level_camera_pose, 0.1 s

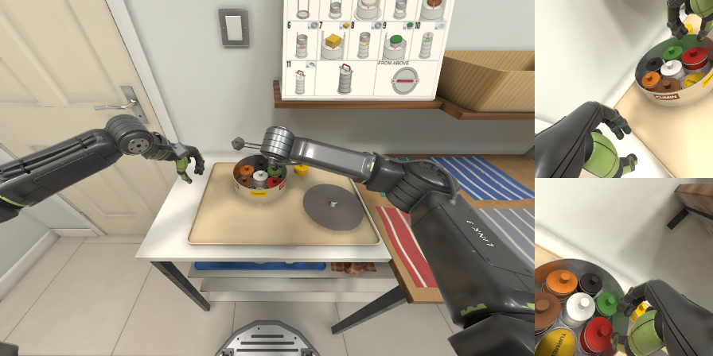R 34 396 466, 3 99 12, 19 -13 97, 30, tips 15 24 124, 24 69 125, 6 70 126, -10 40 66, -21 39 60. L -235 384 422, -1 100 -1, -34 -1 -94, 29, tips 15 -25 124, 24 -69 125, 7 -69 125, -10 -41 65, -21 -39 59. Base. Head 0 43. Camera 1282, 0 68 73, 100 0 0
R509599367503599512519487597030t500500500i500500500m500500500r500500500l500500500 L441596355499600499466499406029t500500500i500500500m500500500r500500500l500500500 B500500500 E500500

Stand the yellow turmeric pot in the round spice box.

R513598369502599512514488598032i499501500r500500499 Li500501500
